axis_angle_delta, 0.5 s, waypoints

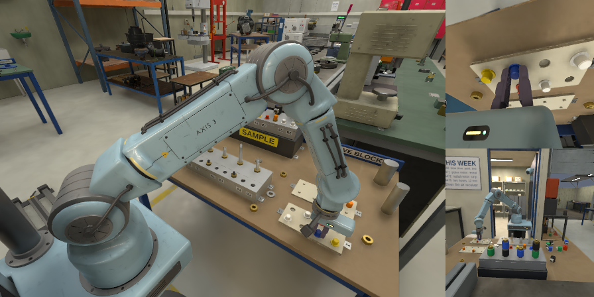R 467 -347 28, 0 0 -100, -1 100 0, 14. Base. Camera -3 -343 572, 67 50 -55, 60 -80 0

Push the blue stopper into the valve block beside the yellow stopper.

position: 0.1 0.7 2.5; rotation: -0.50 -0.07 0.86 0.6; gripper: 0.0
base: 0.0 0.0 0.0
